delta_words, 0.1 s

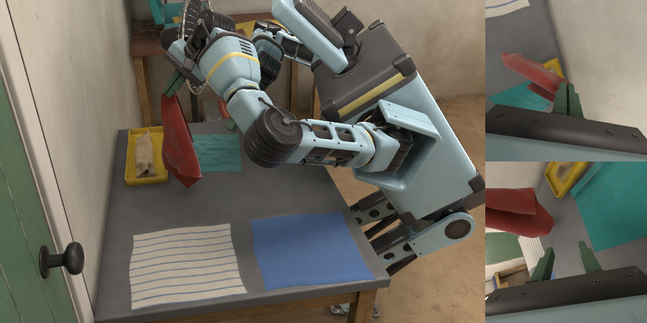R -45 645 1233, -50 73 -45, 12 58 80, 44. L -193 464 1088, -60 79 14, -72 -61 33, 2. Base. Camera 1554, -1 53 85, 100 2 0

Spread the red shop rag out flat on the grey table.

R right 2 near 2 tipaway 4 ccw 2 tipleft 7 L right 3 up 9 away 2 tipaway 3 ccw 4 open 1 B500500500
